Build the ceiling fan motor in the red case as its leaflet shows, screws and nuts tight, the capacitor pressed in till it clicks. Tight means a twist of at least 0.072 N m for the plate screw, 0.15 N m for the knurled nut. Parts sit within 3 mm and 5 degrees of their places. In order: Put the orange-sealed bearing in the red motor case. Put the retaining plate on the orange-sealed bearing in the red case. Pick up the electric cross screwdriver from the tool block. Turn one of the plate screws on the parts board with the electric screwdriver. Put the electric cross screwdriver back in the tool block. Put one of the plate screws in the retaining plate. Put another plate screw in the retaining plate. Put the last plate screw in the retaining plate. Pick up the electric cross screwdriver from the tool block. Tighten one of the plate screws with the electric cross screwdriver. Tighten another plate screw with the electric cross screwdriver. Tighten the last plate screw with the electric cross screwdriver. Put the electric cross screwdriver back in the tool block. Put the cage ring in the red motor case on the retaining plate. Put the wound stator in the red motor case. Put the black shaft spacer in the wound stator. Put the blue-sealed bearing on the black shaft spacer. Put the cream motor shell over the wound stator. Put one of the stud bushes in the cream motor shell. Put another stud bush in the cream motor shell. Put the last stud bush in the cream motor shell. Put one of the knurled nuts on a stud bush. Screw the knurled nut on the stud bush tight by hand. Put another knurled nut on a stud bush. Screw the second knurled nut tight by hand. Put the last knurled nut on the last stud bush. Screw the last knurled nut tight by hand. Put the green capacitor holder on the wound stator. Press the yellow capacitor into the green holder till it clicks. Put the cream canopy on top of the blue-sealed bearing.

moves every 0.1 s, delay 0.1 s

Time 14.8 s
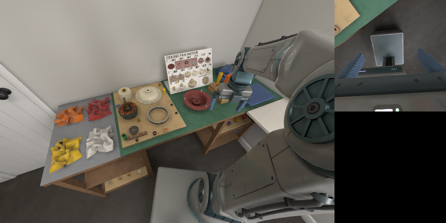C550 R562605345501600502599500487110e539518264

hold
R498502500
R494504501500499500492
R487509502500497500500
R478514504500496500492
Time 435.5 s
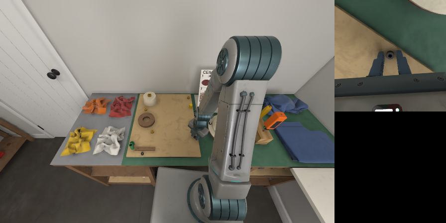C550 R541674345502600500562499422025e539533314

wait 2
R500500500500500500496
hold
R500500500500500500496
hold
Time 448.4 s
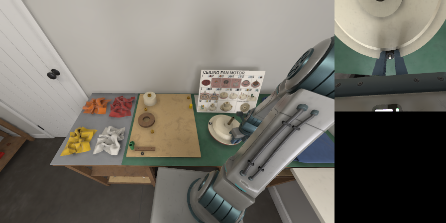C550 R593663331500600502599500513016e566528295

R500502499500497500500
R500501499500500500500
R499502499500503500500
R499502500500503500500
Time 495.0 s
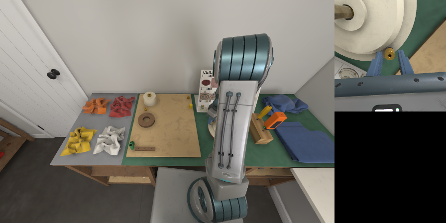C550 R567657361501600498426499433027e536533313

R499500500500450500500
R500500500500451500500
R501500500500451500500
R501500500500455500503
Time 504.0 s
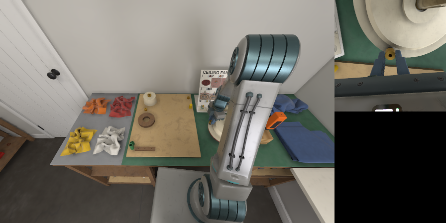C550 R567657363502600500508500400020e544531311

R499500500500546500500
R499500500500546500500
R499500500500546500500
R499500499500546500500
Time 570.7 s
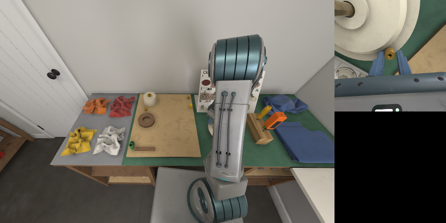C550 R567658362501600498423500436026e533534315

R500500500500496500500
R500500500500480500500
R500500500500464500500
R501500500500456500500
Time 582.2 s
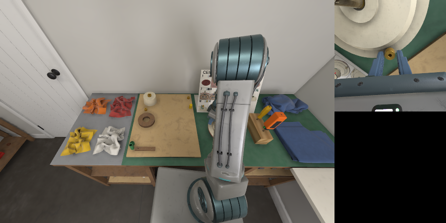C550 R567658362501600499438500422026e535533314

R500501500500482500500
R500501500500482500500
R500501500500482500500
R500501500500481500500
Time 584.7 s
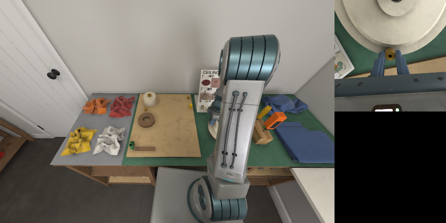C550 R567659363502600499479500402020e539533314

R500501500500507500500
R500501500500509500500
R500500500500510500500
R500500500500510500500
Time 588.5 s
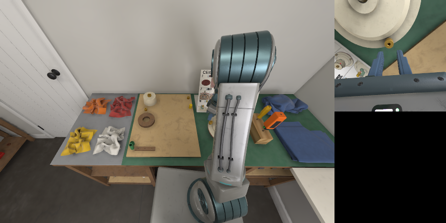C550 R563649365501600498435500424026e532530309

R467499523499486497500
R467502524499483497500
R467503524499483497500
R468502523499483497500
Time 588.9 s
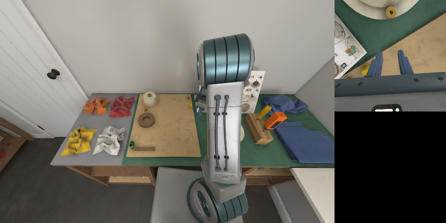C550 R550648375506600498453501412030e526533312

R469501523499483497500
R474501526499483497504
R480502530499483497500
R490504535499483497500
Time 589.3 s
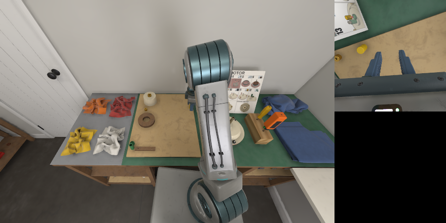C550 R538649386511599498476501403034e519537317

R498505538499485497500
R502505540499489498500
R503506541500494499500
R503506541500498500503
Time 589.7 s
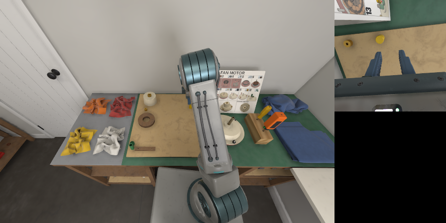C550 R536651403515599499495499400034e518546327

R503507541
R504506540501500500495
R505507538
R506513535
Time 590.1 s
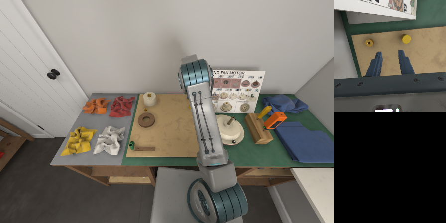C550 R538654420516599499496499400033e520559338

R507520531
R507526522
R507527512
R505521504
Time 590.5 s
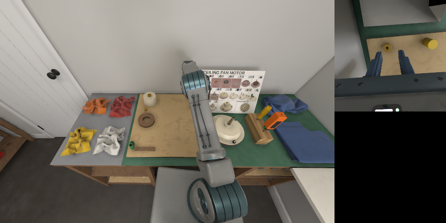C550 R540663431516599499496499400033e523575348

R504513502
R502506501
hold
hold
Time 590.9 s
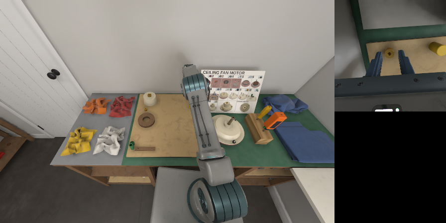C550 R542668432516599499496500400033e524579350

hold
R500501500
R500502500500500500503
R500504501
R500506502500500500493
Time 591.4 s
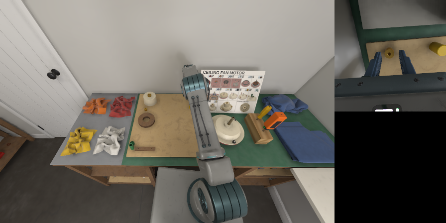C550 R542668432516599499496500400036e524579350

R500507501
R500505501
R500503500
R500503501
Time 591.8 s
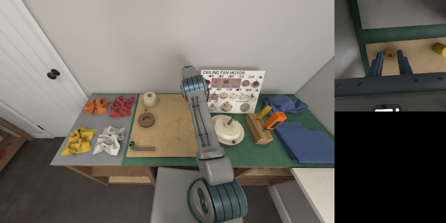C550 R542671433516599499496500400029e525581351

hold
hold
hold
R500500499500500500471
hold
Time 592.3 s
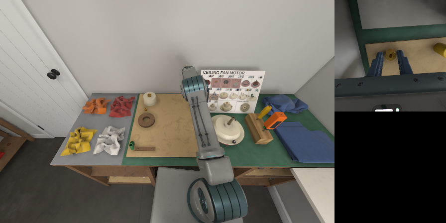C550 R542671433516599499496500400029e525582351

hold
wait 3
R500496500
R499492500
R499485500
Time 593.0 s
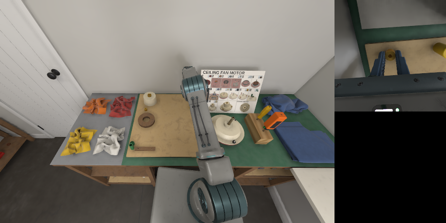C550 R542671433516599499496500400021e524581351

R499479499
R498474494
R497474488
R496477481
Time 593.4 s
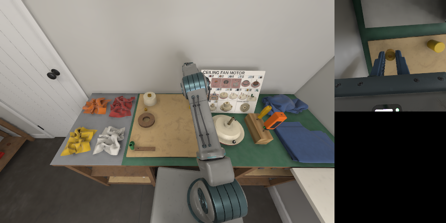C550 R541663432516599499496500400021e524576348

R495484476
R496489471
R497493469
R498494469
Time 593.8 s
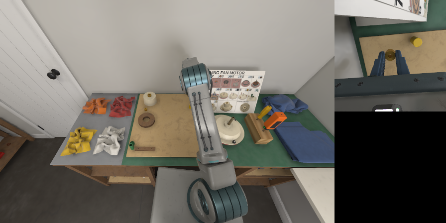C550 R539656422516599500496500400021e521563341

R499494470
R499493470
R499493470
R498494470
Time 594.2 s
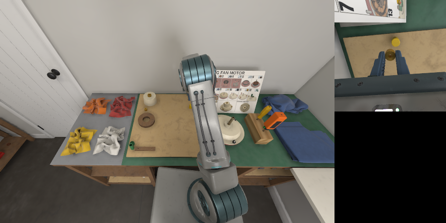C550 R539653409516599500496500400021e519552333

R499495470499498500500
R498495471499492500500
R499494472500486500500
R505494474500483500500
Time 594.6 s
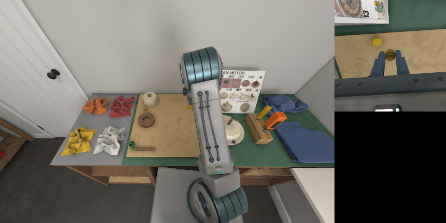C550 R538651397516599500502500400021e519543324

R512494476500483500500
R520495482499483500500
R525495489499483500500
R529497495500483500500
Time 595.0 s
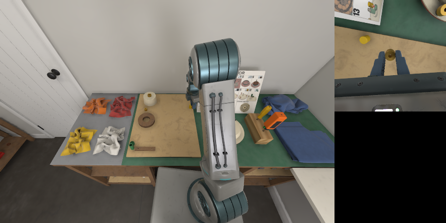C550 R542649387515599504527500404021e524536316

R531497497500483500500
R532498497500484500500
R531498497500484500500
R530499497500483500500
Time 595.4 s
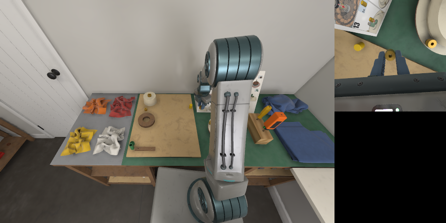C550 R555647385514599508550500413021e533534314

R529499496500483500500
R529498496500483500500
R530497496500483500500
R530497496500483500500
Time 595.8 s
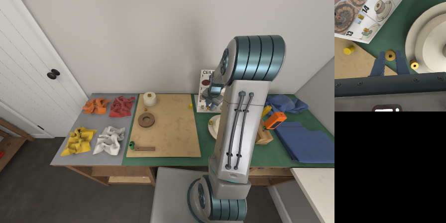C550 R567647384511599511570500428021e542533313

R530498496500483500500
R531499495500483500500
R531499493500483500500
R529498492500483500500
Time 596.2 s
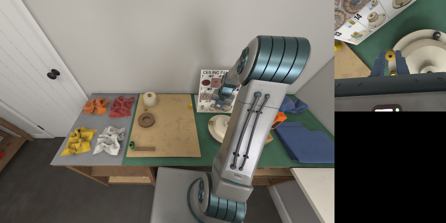C550 R579646382508599513586500448021e551532311

R527498491500483500500
R527499490500484500500
R528500489500486500500
R528501489500492500500
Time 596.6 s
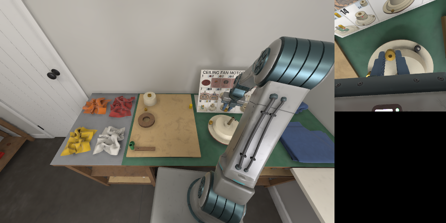C550 R591646378505599515596500471021e560533308

R528502488
R527506488
R524511489
R516517492
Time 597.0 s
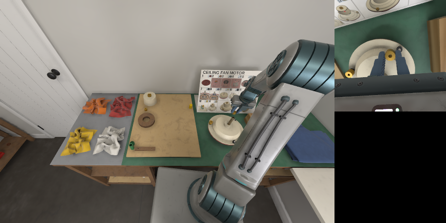C550 R603647374503599515598500478021e566534306

R507520496
R502517498
R501511499
R500505499
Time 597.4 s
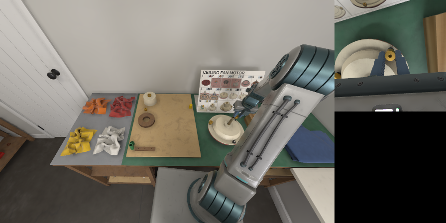C550 R607654371503599515597500478021e571537308

hold
hold
R500500500500499500500
hold
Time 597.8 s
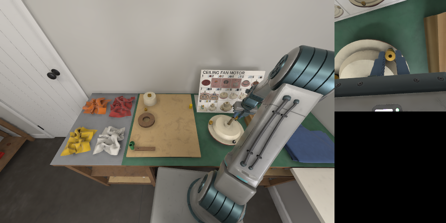C550 R607656371504599515597500478021e571537309

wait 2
R500500499
R500500498
R500500498
R500501499
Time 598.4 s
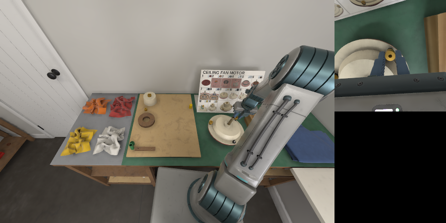C550 R607656371503599515598500478021e571537309

R500502500
R500502500
R500501500
R500501500
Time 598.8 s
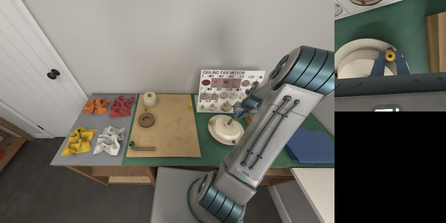C550 R607656371503599515598500478021e571537309

R500501500
R500501500
R500501499
hold
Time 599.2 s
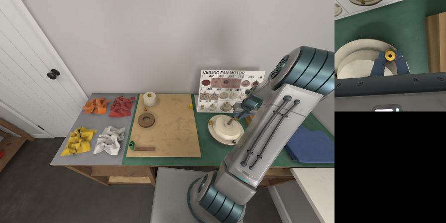C550 R607657371503599515598500478020e572538309

hold
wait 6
R500500499
R499501500500502500500
R499501500500508500500
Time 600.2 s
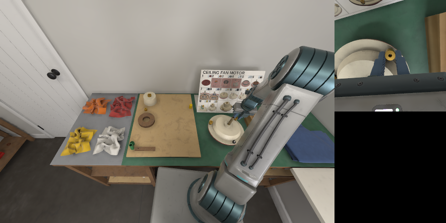C550 R607657371504599515598500478020e572538309

R499501500500514500500
R500501500500518500500
R500501500500519500500
R500501500500519500500
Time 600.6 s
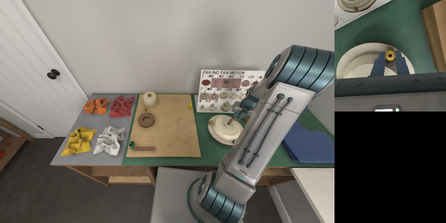C550 R608657371507599514591500458020e569538311

R500501500500518500500
R500501500500518500500
R500501500500519500500
R500501500500519500500
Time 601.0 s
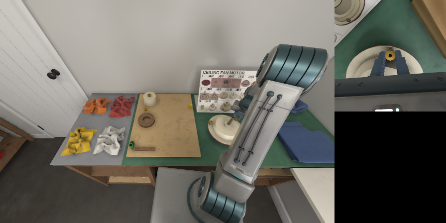C550 R608657371510599512577500436020e565538314

R500501500500519500500
R500501500500519500500
R500502500500519500500
R500502500500519500500
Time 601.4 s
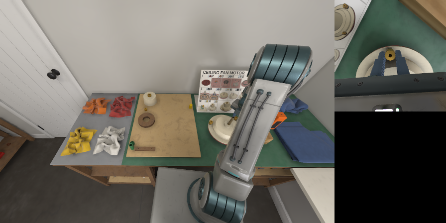C550 R608657371513599509556500417020e560538316

R500502500500519500500
R500502500500518500500
R500502500500518500500
R499502500500519500500
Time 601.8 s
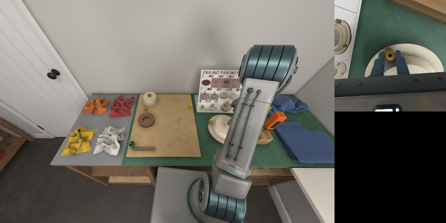C550 R609657370515599505533500405020e556540320

R499501500500519500500
R499501500500519500500
R499501499500517500500
R500501499500511500500
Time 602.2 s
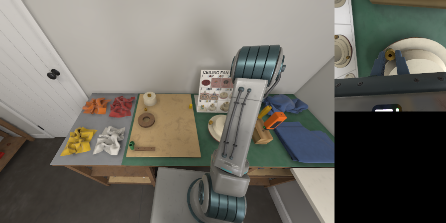C550 R609657370516599501506500400020e553541323

hold
hold
hold
R500500499
hold
R500499499
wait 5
R500499499500500500515
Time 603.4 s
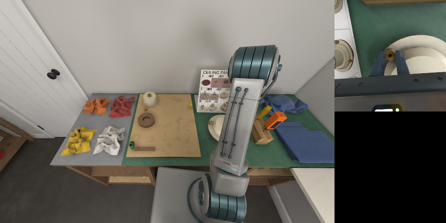C550 R609657370516599500499500400020e551542323

R500499499500500500506
hold
hold
R500500501500497502500
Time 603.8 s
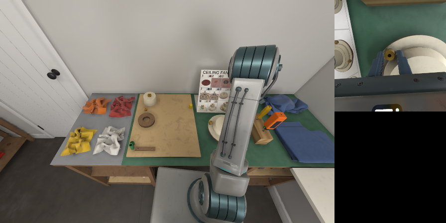C550 R609657370516599500499500400026e551542323

R500500501499490506500
R500500500499485509500
R501500501499483510500
R500500501498475507500
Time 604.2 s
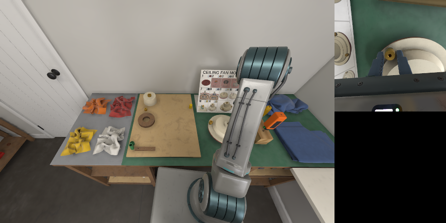C550 R609657370507600500515499401026e556542322

R500500501499462503500
R500499500500453501500
R500499500500449501500
R500500500500448500500
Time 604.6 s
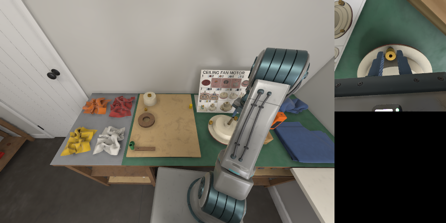C550 R608657371502600501566499425026e564542319

R500500500500449500500
R500500500500460500500
R500500500500480500500
hold
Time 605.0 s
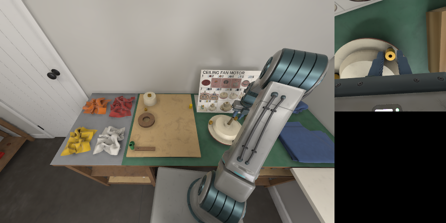C550 R607657371501600502598500480026e570541316

R500500500
R501500500500500500473
hold
R500500500
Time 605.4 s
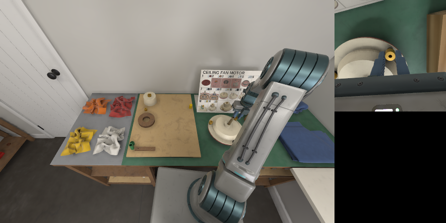C550 R607657371501600502598499482020e570541315

hold
R500500500500511500500
R500500500500530500500
R500500499500543500500
R500500499500547500500
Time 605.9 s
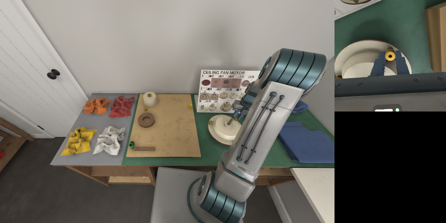C550 R608657371501600502593500462020e569541316

R500500499500548500500
R501500499500548500500
R500500499500548500500
R500500499500548500500
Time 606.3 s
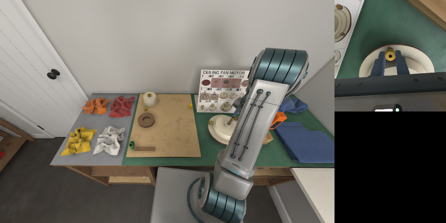C550 R609657371502600501546500411020e563542320

R500500499500537500500
R500500499500519500500
hold
hold
